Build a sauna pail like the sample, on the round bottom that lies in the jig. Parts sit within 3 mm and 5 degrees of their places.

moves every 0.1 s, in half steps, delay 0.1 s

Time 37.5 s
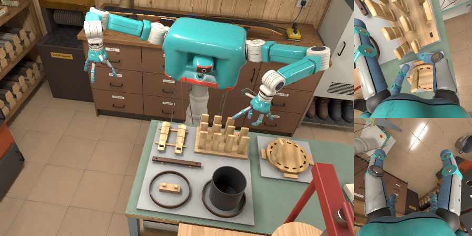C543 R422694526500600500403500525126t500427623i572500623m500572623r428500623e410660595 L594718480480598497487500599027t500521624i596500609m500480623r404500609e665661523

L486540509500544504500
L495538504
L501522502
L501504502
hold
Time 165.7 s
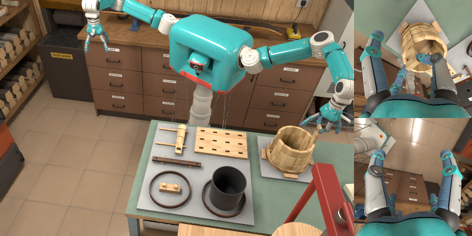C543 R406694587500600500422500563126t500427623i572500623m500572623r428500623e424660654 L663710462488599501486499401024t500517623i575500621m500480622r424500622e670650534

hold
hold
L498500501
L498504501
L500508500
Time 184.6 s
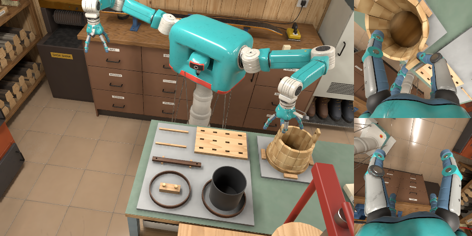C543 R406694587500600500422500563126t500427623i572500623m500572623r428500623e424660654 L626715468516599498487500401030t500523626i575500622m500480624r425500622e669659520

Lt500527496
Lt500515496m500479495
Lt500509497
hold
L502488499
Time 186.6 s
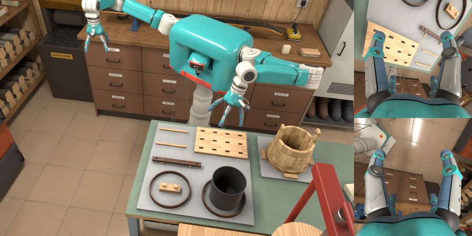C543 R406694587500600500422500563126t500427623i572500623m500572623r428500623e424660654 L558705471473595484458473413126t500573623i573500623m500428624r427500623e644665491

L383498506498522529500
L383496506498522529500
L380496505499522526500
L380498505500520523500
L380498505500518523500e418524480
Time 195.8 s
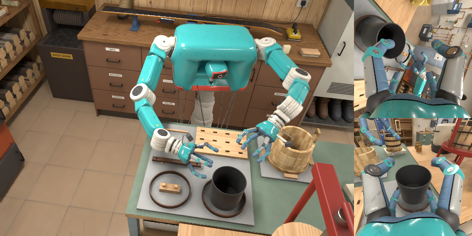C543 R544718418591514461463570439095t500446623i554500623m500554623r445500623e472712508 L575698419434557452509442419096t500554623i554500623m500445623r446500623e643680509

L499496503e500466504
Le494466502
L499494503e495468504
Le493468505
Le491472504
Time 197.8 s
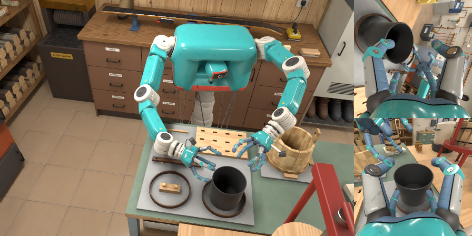C543 R547721416591514461463570439095t500446623i554500623m500554623r445500623e477712507 L574712418434557452509442419096t500554623i554500623m500445623r445500623e638669510

R510500498 L494554496
R508498499 L492534495
R507498497 L487514494
R511496500 L486502497
R514496503 L485498499
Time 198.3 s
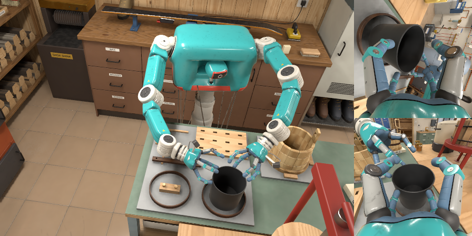C543 R550722415591514460463570439095t500446623i554500623m500554623r445500623e482711506 L572725416434557452509442419096t500554623i554500623m500445623r445500623e634679508

R515496505 L485496499
R517494506 L483494500
R515486505 L485486501
R512474504m500495502 L490474502i493500501
R510454505 L493454503i490500502e493472503
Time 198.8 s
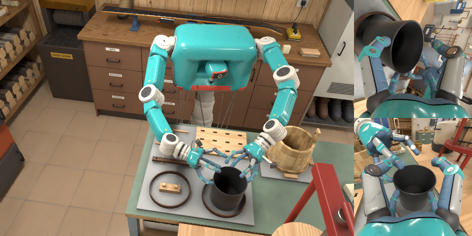C543 R552721415590515459461570439101t500446623i554500623m500560622r445500623e482711506 L569724415435558451509442419096t500554623i562500622m500445623r446500623e631679508

R508436505t500499500m500490502 L492436507i488500502
R507418506m500488502 L490416508i487500502
R508406505t500499500m500486502 L491406505i486500502
R508398505m500485502 L493400503i485500502
R511396507m500484502 L494398507i483500502r497500500
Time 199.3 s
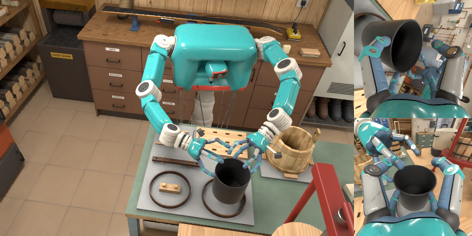C543 R552705415590515460462570439103t500445623i554500623m500561622r445500623e479703504 L569707415435558451509442419096t500554623i561500622m500445623r447500623e630669509

R515396511m500484502 L497398510i482500502
R523398515m500483501 L504400516i481500501r498500499
R537406524m500483501 L516406524i481500501
R551414534m500482501 L530414534499500503500i480500501
R566430545m500482501 L543430546i480500501
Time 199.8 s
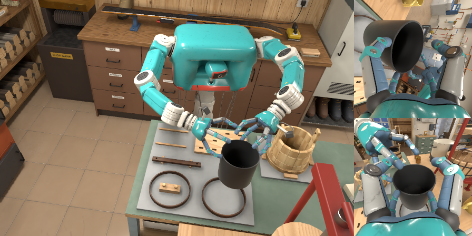C543 R555679417590515459461570440101t500444623i554500623m500559623r445500623e478689503 L572682417435558451509442419096t500555623i559500622m500445623r445500623e630657512

R578446554501494497500t500501500m500481501 L553446555i480500501e575434544
R586464557501492497500m500481501 L561466558501500502500i479500501
R589478558m500480501 L564480561i478500501r498500500
R592488561499492498500m500479501 L565488563499500503500i478500501m500501499
R592494561499492498500r502500500 L565492563499498503500i477500501
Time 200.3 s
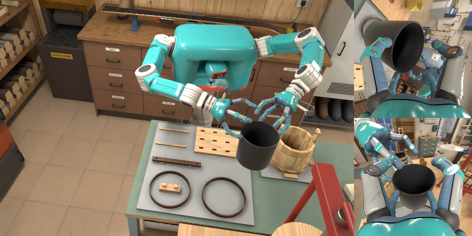C543 R572668429591516461462570439100t500445623i554500623m500558623r444500623e479681503 L590671430437558449512442419096t500555623i558500622m500445623r446500623e650640525

R593494563501492497500t500502500m500479500 L563494564m500501500
R593496563501492497500m500478500 L563494564501500502500i477500500r498500500
R593496563501492497500r503500500 L565494563499498503500i476500500
R593496563501490497500m500478500e549472500 L565494563
R593496563m500477500e553470503 L565494563501500502500i476500500r497500500
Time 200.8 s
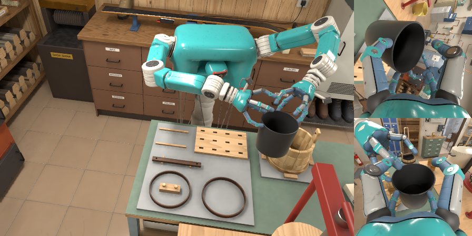C543 R593668443592517465464569438099t500445623i554500623m500557623r444500623e486675503 L612670445440558445516442420096t500555623i557500623m500445623r446500623e671635542

R593494565499492498500t500502500r504500501 L564494561501498504500i475500500
R593496565500492500500m500477500 L562496562e560526563
R595496564502492499500m500476500r505500501 L565494563499500503500e562538562
R595496564501492497500 L565494563499500503500i475500500r497500499e556540564
R591496564r506500501 L561494560499500503500r496500499e551542560
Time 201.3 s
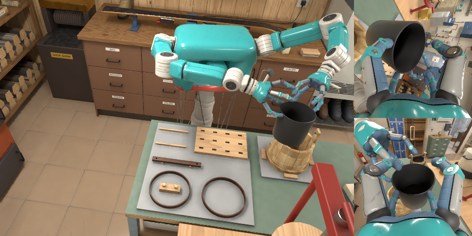C543 R615668458593518470466569436098t500446623i554500623m500557623r443500623e500665505 L633670460441558443519442421096t500555623i556500623m500445623r446500624e687640560

R582498559500494496500m500475499 L553494555i474500500e543542552
R574498553 L544496548499502503500
R554506540501496497500r507500501 L525504533r495500499
R533510526m500474499 L506508521i473500500
R521508516 L493504509
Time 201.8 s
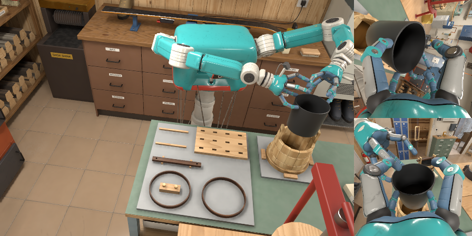C543 R632668469594519472467569435098t500445623i554500623m500556623r443500623e514657510 L649671473443558442521442421096t500555623i556500623m500445623r446500623e697650574

R515502511r508500501 Li473500500r495500499
Rt500502501
Rm500474499r508500501 L485494506499504503500
Rr508500501 Li473500500
hold
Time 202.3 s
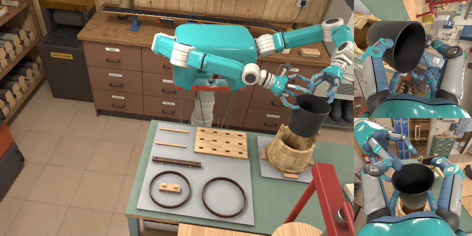C543 R633669470594519472467569435098t500445623i554500623m500556623r444500623e515657511 L651672473443558442521442421096t500555623i555500623m500446623r446500623e698651575

Rm500473499r509500501 Li473500499
hold
R513500512 Lr495500499
R516502513 L486496508498504505500
R517504517 L489500511496504506500
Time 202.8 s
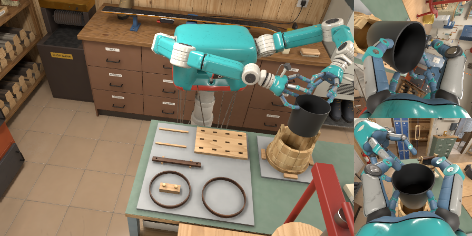C543 R633669470594519472467569435098t500445623i554500623m500556623r444500623e515657511 L651672474443558442521442421095t500555623i555500623m500446623r446500623e698651575

R519508516m500472499r510500501 L492504512495504508500i472500499
R517510517t500503500 L490506512493504509500
R514518514 L488512509491504510500
R513524512 L488520507491504510500
R513538512r510500501 L487536505492504512500r498500500
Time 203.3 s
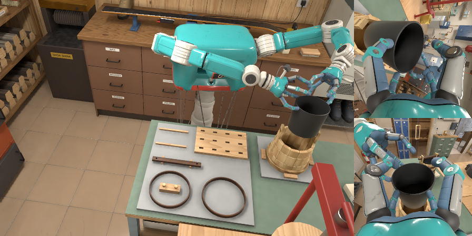C543 R634673471594519472467569435095t500447623i554500623m500555623r445500623e516655512 L652675475441553439524439424095t500555623i555500623m500446623r443500623e700655578

R513550512m500473499 L488550507492504512500r499500500
R514558514t500499499 L488560507492506512500i472500498r502500500
R514564514t500498499 L488562507492506512500r503500500
R513564512t500498500 L485562506493504511500r503500501
R513560512 L485558506493504509500i472500498
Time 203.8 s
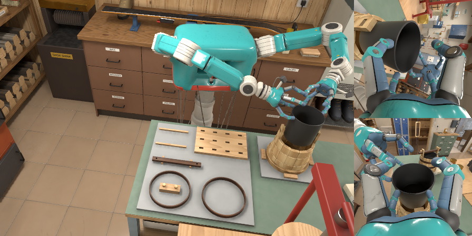C543 R634687471594519472466569435095t500446623i554500623m500554623r446500623e520655514 L653689476437544436528436429095t500554623i555500623m500446623r443500623e702660581

R513548512e508546488 L483546506493506509500
R514536514r508500500e503546486 L483530506495506508500r501500500
R512524515m500474499 L481518505
R511514513 L481510505
L481502505
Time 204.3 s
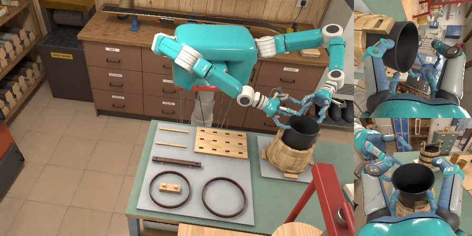C543 R634699471594519471466569436096t500445623i554500623m500554623r446500623e521662512 L653702476436539434531434432095t500555623i555500623m500446623r445500623e703662580

R513500512
Rr507500500
hold
hold
R507500512 L482496503
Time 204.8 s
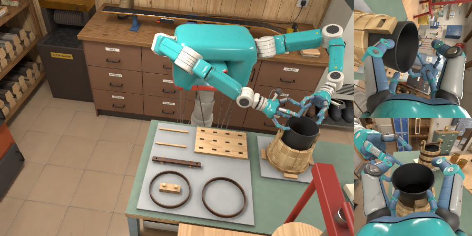C543 R634700471594520471466569436096t500445623i554500623m500554623r446500623e521663512 L653703476436539434531434431095t500555623i554500623m500446623r445500623e703662580

R501504508r507500501 L482500503
R498508507m500475499 L484504504i474500499
R501514508r507500501 L489510504
R504524509 L489518504i478500499
R506530511 L489524504i480500499
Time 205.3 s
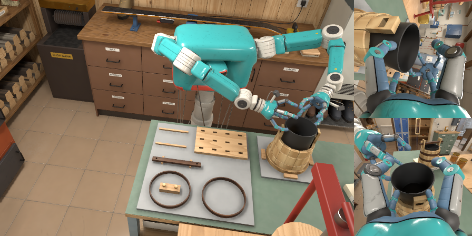C543 R632703471594519472467569435094t500445623i554500623m500552624r445500623e520664510 L653705476436539434531434431095t500555623i549500624m500446623r445500623e703662579

R508532510m500478499 L486530503i482500499
R508536510m500479499 L486534503i484500499
R508534510m500480499 L486530503i485500499
R510530509m500481499 L486524503i486500499
R508522510m500482499 L486518503i487500499
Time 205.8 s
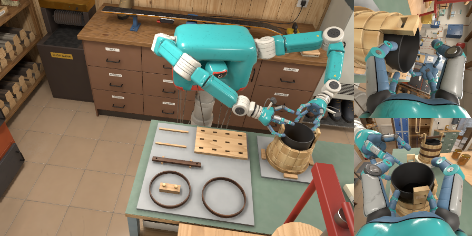C543 R632712471594519472467569436093t500445623i554500623m500551624r446500623e520671509 L653715476435539434531434431096t500555623i548500624m500446623r445500623e703664576

R508514510r506500500 L488510502i488500500
R504506505m500483499 L493502498i488500500
R501502502m500484499 L499498496i489500500m500498500
R497500497r504500500 L503498492m500497500
R496498495m500488499 L505498492i491500500
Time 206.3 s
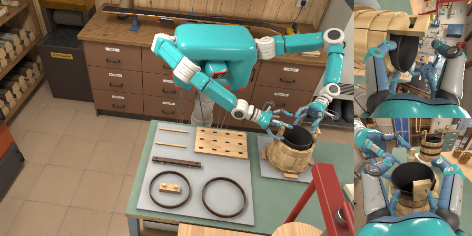C543 R631717470594518472468569435091t500445623i554500623m500549624r448500623e520675509 L653718476435538435531435431093t500555623i550500624m500448623r445500623e703665574

R501498497m500492500r502500501 L502498493i493500500m500496500
R507498502m500496500r500500501 L496498495i496500500
Rm500499500r497500500 L495500498i498500500m500495500
Rm500500501r496500500 Li499500500
R502496506m500500501r496500499 L499498503i499500500m500494499
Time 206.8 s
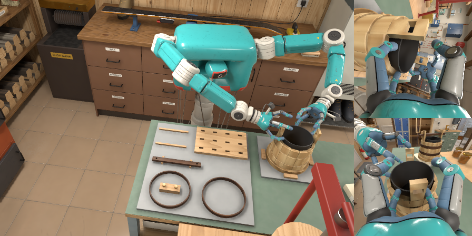C543 R631717469594518473468569435088t500445623i554500623m500546623r449500624e520676508 L654718474434538435531435430093t500555623i548500624m500448623r445500623e703665572

R496494506m500500501 L504496505i501500500m500493499
R487490505m500500499 L509492512
R479486506m500503499 L515488516i502500500
R478484509m500506499 L515484518i504500500m500496500
R481484507 L515484518i505500500m500501500
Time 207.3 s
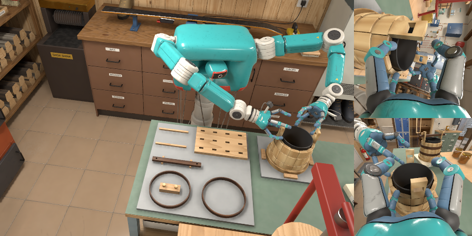C543 R629715470595517473469570435090t500445623i554500623m500549624r445500623e517674507 L656717476434538435531435431099t500555623i550500624m500442623r445500623e703665575

R489490506m500504500 L509490512m500503500
Lm500504500
hold
hold
L499496503
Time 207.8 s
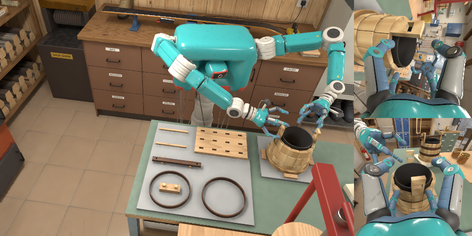C543 R626714471595517473469570435096t500445623i554500623m500554623r445500623e515671507 L658715478434537435530435431096t500554623i554500624m500445623r445500623e703665578

hold
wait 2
R506502500 L494502496
R515508499e514514503 L488506490
R519510495e519516506 L486506486
R518508495 L489504487
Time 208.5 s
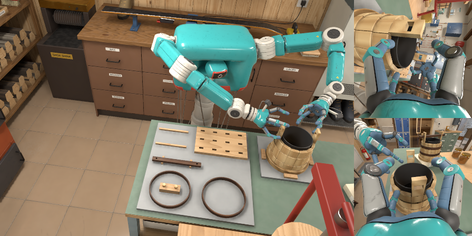C543 R628715471595517473469570435096t500445623i554500623m500554623r445500623e517672507 L656716477434537435530435431096t500554623i554500624m500445623r445500623e703665576

R514502497 L488502492
R513498499 L489500493
R511496500 L490498495
R510498503 L491496499
R510498505 L489496500
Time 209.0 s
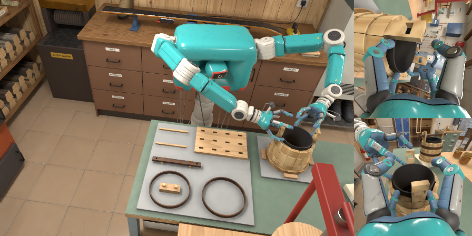C543 R632716469595517473469570435096t500445623i554500623m500554623r445500623e520676508 L654717474434538435530434431096t500554623i554500624m500445623r445500623e703665572

R509496507 L489496500
R507494508 L492492501i498500500
R505490509 L493488503i496500500
R504484509m500495500 L493484505
R502482510 L494482507i493500501
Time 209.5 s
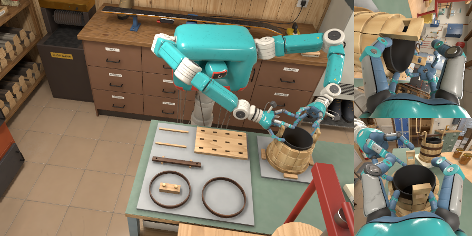C543 R633715470594518473468569435101t500445623i554500623m500559623r445500623e522675509 L652716474434538435531434431096t500554623i560500622m500445623r445500623e703664572

R502486510m500492501 L494486507i492500501
Rm500491501 L495492504i491500501
Rm500490501 Li490500501
Rm500489501 L496494501i489500501
R502494506m500489502 Li488500502
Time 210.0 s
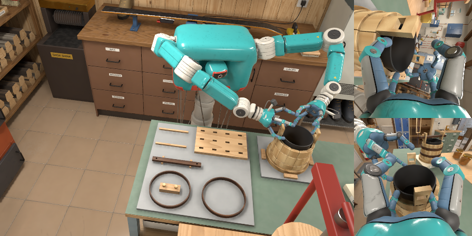C543 R633714470594518472468569436101t500445623i554500623m500559622r445500623e521673509 L652715474434538435531435431096t500554623i559500622m500445623r445500623e703664574

Rm500488502 Li488500502m500501501
Li488500502
Rm500488501 Li487500502
Rm500488501 Li487500501
Rm500487501 Li487500501
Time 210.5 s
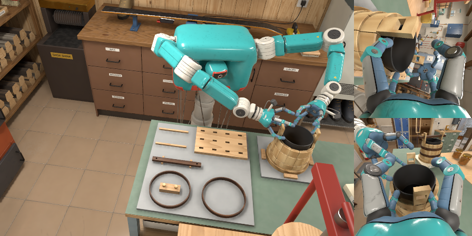C543 R633714470594518472468569436099t500445623i554500623m500557623r445500623e521673509 L652714474435538435531434431097t500555623i557500623m500444623r445500623e703664574

R503498507 L493498503i486500501m500502500
R503500507m500486501 L491500504
R503502507 L490502502i486500501
R504504509m500486501 L492504501m500502500
R505506509 L492504501i485500501
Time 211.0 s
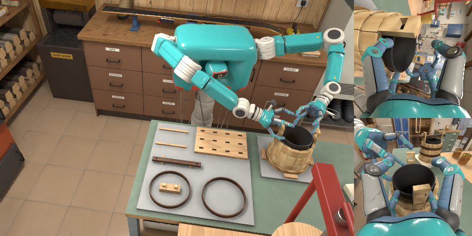C543 R632714470594518472467569436098t500445623i554500623m500556623r445500623e521673509 L652715474435538435531434431096t500555623i557500623m500445623r445500623e703664574

R505504509m500486501 L494502502
R500502506 L499502503m500503500
R495502504m500486501 L503502503i485500501
R494500500m500487501r501500501 L507500502
R495500498 L507500502i490500500
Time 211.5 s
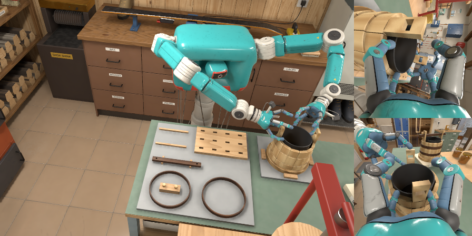C543 R632716470594518472468569435094t500445623i554500623m500553623r444500623e520675509 L653718475434538435531435431095t500555623i551500624m500446623r445500623e703665573

R499498498m500492500 L502498499i493500500m500501500
R504496500m500496500 L495496498i496500500
R505496502m500498500 Li498500500m500499500
Rm500499500 Li499500500m500498500
R500496504m500499500r501500500 L500494504i499500500
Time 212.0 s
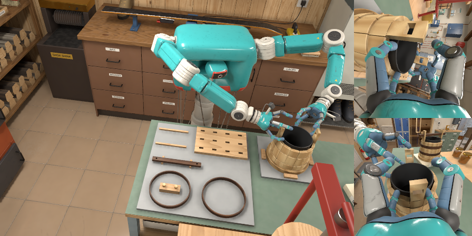C543 R631717469595518473468570435090t500445623i554500623m500548624r445500624e520676508 L654718474434538435530435431094t500555623i549500624m500447623r445500623e703665573

R494494507m500501500 L503494507i499500500m500498500
R486490508m500502500 L509490512i500500499
R479486508m500504499 L515484516i502500499
R478484509m500505499 L517484517i505500500
R481484507m500505499 L515486516
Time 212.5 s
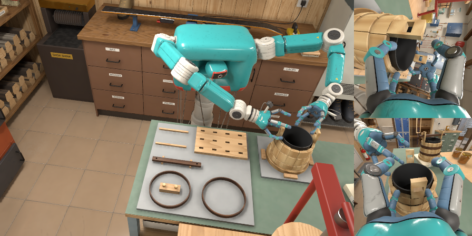C543 R629715470595517473469570435092t500445623i554500623m500550624r446500624e517673508 L656716476434538435530434431096t500555623i550500623m500445623r445500623e703665575

R489490504 L508490510
Li502500500
hold
hold
hold
R499490503t500496500i505500500m500504500r495500500 L501478502t500505500i505500500m500495500r495500500
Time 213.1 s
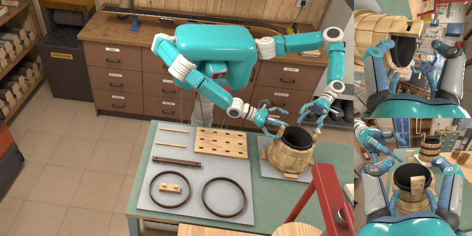C543 R626713471595517473469570435096t500445623i554500623m500555623r446500624e515671507 L658715478434537435530434431096t500554623i555500623m500445623r445500623e704665578

R496484500t500487500i513500500m500513500r487500500 L501456502t500514500i513500500m500487500r487500500
R481488490t500484500i517500500m500517500r482500499 L499426503t500514501i517500500m500483500r483500500
R466500479t500488500i513500500r487500499 L496402501
R452508469t500494500e456516487 L489392493501500497500t500506500
R443514464499502498500 L478396481505502496500
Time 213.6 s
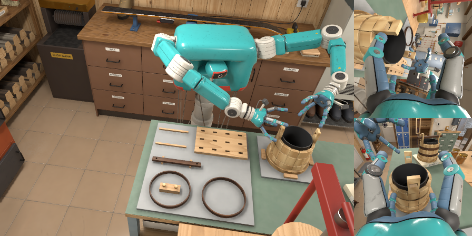C543 R622712468595517473469570435126t500429623i571500623m500571623r429500623e511671506 L657700478434537435530434431126t500569624i571500624m500428623r429500623e703663583

R443514462 L454426458508504493500e484466446
R440516461500502500500 L428460435510506488500e469450413
R439516459500502500500 L415482423511506485500
R440514461499502498500 L413494424513506484500
R441512463499502498500 L414496426514508482500
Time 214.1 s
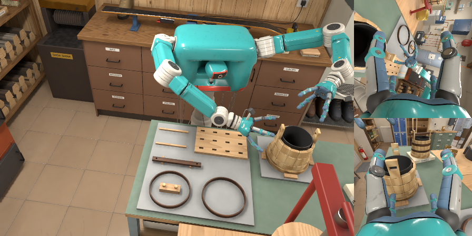C543 R607717457594517471468570436126t500427623i573500623m500573623r427500623e499676503 L643684465435549442521437425126t500573623i573500623m500427623r427500623e697654566

R442514464 L414496426514508482500
R441516463500502500500 L413500424514508482500
R442514460499504498500 L414508426516508481500
R443514462 L418522431514508482500
R441514463500502500500 L426540436513508482500
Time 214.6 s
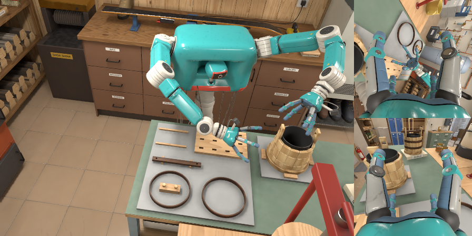C543 R591721446594515469468570436126t500427623i573500623m500573623r427500623e491677502 L620686444441567455504447415126t500573623i573500623m500427623r427500623e674645537

R441512463500502500500 L442558449511508483500e410530427
R443514464499502498500 L456570463510506486500e427536444
R443514464 L472580476508504488500e452544458
R444516466500502500500 L484586487507504491500e470544471
R457520471 L493586494504502494500
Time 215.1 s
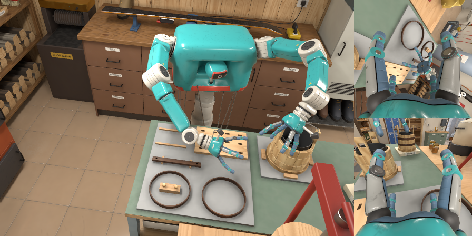C543 R574726435594514468468570436126t500427623i573500623m500573623r427500623e488680502 L606703431450580467491457410126t500573623i573500623m500427623r427500623e653654518

R471526481500502500500 L497584499
R486524492 L501568502
R496518500 L501546504
L500522504
hold
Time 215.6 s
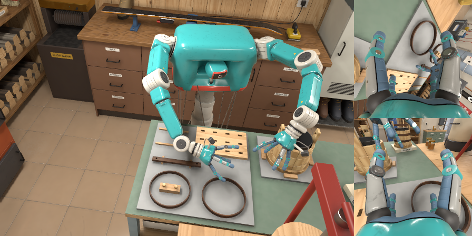C543 R567733430593514467467570437126t500427623i573500623m500573623r427500623e488687502 L605724430451582469489459409126t500573623i573500623m500427623r427500623e652663514

hold
R501498502
B500500499
B504500489
B510500472
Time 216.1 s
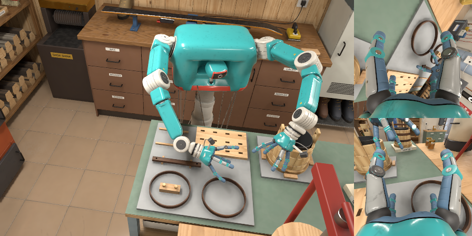C543 R567733430593514467467570437126t500427623i573500623m500573623r427500623e488687502 L605725430451582469489459409126t500573623i573500623m500427623r427500623e652664514

R496498500 L497498497 B514499455
L494500496 B516498448
B515496453
L501498502 B512493472
B506491493
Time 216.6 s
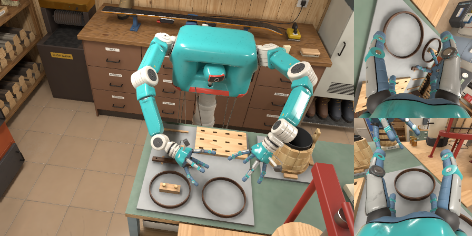C543 R539733423586514450456570444126t500427623i573500623m500573623r427500623e475687508 L575725416447582479473459413126t500573623i573500623m500427623r427500623e639664492

R506494504 L507494506
hold
hold
hold
hold
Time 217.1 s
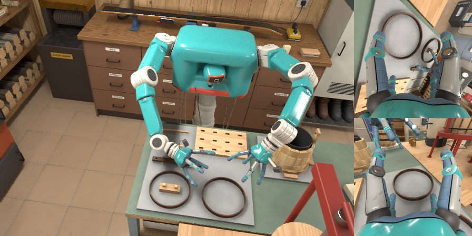C543 R540733422586514451456570444126t500427623i573500623m500573623r427500623e474687507 L577724416447582478473459413126t500573623i573500623m500427623r427500623e638664490

hold
hold
hold
hold
B500500500
